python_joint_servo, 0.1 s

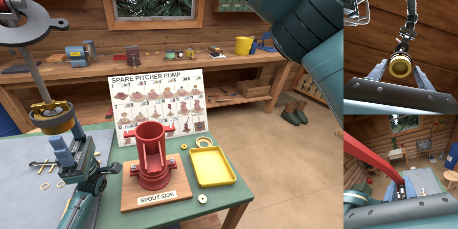R joints 118 10 -73 64 -38 61 -32, 436 149 562, -9 92 -38, 100 10 0, 21. L joints 14 7 -21 92 12 78 -112, 419 157 290, 0 0 100, 100 0 0, 72. Torso joints 411. Base. Head -11 34. Camera 117 -17 507, 81 -16 -57, -20 -98 0
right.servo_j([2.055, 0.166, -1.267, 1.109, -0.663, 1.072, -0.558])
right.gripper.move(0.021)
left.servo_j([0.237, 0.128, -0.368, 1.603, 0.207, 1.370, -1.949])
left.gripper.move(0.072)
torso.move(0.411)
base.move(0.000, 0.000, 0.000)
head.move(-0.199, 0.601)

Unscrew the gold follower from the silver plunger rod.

right.servo_j([2.062, 0.165, -1.267, 1.101, -0.658, 1.083, -0.553])
right.gripper.move(0.000)
left.servo_j([0.242, 0.125, -0.368, 1.629, 0.203, 1.338, -1.955])
head.move(-0.198, 0.601)
